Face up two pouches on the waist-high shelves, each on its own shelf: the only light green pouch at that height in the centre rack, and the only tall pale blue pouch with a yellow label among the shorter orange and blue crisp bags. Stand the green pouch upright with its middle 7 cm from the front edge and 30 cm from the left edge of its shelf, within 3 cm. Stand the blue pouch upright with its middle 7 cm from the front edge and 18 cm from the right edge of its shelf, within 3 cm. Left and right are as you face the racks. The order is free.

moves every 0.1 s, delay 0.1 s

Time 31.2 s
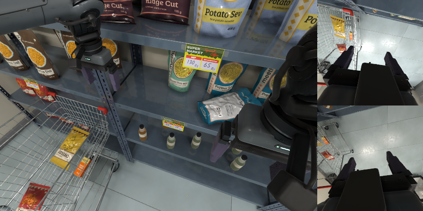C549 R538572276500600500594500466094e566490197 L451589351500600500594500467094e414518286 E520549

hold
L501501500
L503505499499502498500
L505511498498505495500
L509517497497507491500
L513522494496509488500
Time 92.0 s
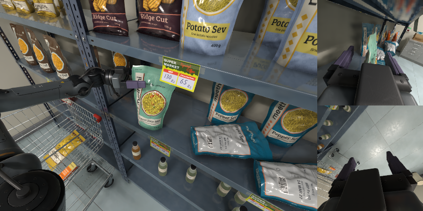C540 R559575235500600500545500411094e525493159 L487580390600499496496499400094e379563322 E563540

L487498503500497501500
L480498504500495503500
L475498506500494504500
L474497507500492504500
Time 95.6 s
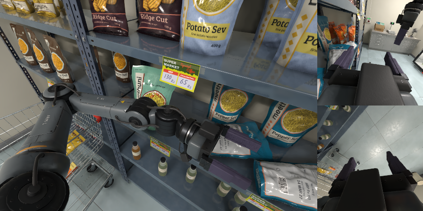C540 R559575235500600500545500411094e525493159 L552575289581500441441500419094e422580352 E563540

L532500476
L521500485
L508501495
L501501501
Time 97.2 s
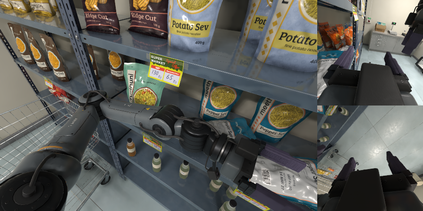C540 R559575235500600500545500411094e527493157 L566575279581500441441500419094e445588352 E563540

B524457500
B526453500
B527449500
B528447500
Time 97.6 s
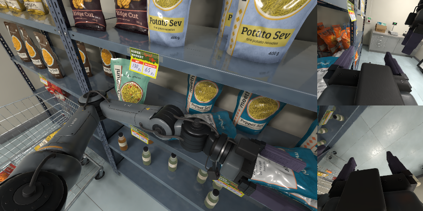C540 R559575235500600500545500411094e525493159 L566575279581500441441500419094e443588354 E563540

B530444500
B532441500
B533440500
B533439500
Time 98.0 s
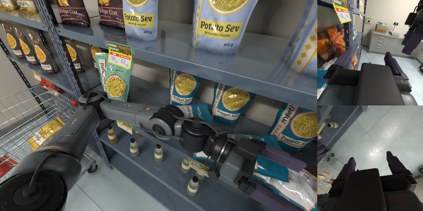C540 R559575235500600500545500411094e528493157 L566575279581500441441500419094e446588352 E563540

B534438501
B534437501
B534437500
B533438500
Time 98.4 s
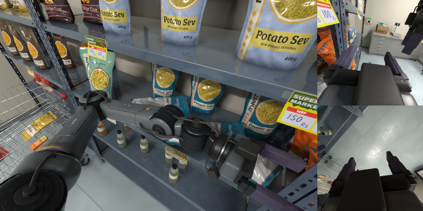C540 R559575235500600500545500411094e525493159 L566575279581500441441500419094e443588354 E563540

B533439500
B532440500
B531443500
B529445500
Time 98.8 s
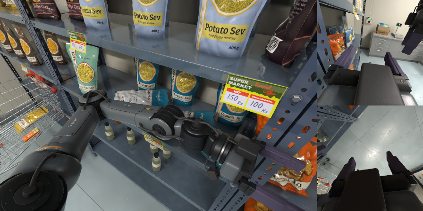C540 R559575235500600500545500411094e528493157 L566575279581500441441500419094e446588352 E563540

B528448500
B526452500
B524455500
B522459500
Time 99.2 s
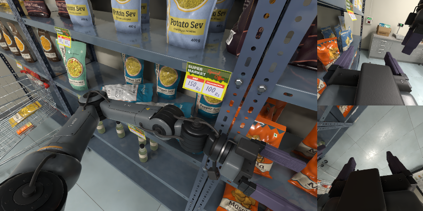C540 R559575235500600500545500411094e527493157 L566575279581500441441500419094e445588352 E563540

B520464500
B517469500
B514473500
B512478500
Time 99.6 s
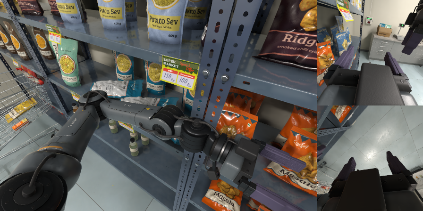C540 R559575235500600500545500411094e525493159 L566575279581500441441500419094e443588354 E563540

B509484500
B506489500
B503494500
B501497500
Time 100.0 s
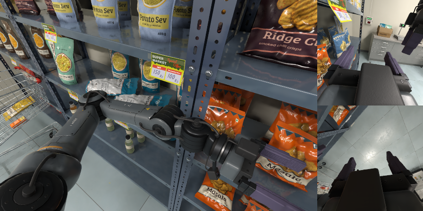C540 R559575235500600500545500411094e525493159 L566575279581500441441500419094e443588354 E563540

B502495500
B506490500
B509483500
B512477500
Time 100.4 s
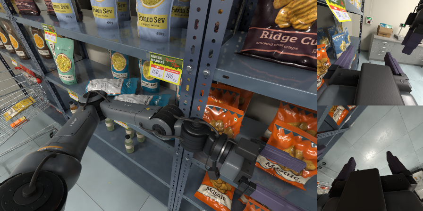C540 R559575235500600500545500411094e525493159 L566575279581500441441500419094e443588354 E563540

B514472500
B516468500
B519463500
B522459500
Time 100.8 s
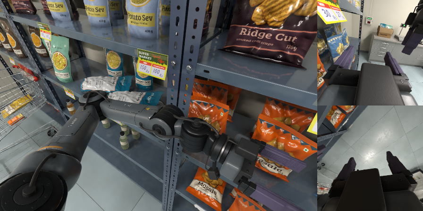C540 R559575235500600500545500411094e525493159 L566575279581500441441500419094e443588354 E563540

B523455500
B525451500
B527447500
B529445500
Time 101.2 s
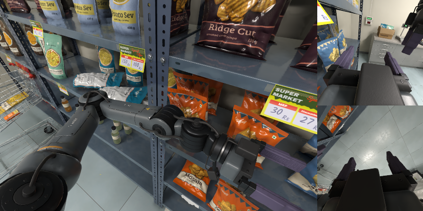C540 R559575235500600500545500411094e528493157 L566575279581500441441500419094e446588352 E563540

B530442500
B531440500
B531439500
B532437500
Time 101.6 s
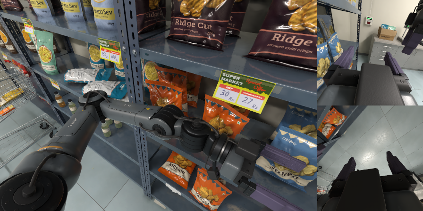C540 R559575235500600500545500411094e525493159 L566575279581500441441500419094e443588354 E563540

B533436500
B533436500
B532437500
B532438500
